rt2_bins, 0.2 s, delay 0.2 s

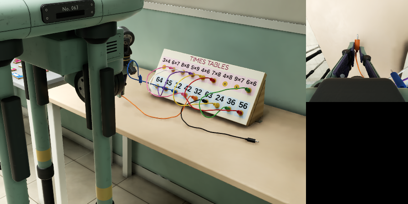R 574 260 70, 1 12 -99, 99 -15 -1, 13. Base. Camera -420 -721 636, 71 57 -40, 64 -77 3

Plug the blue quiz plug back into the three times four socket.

0 121 92 149 120 131 99 255 128 128 128
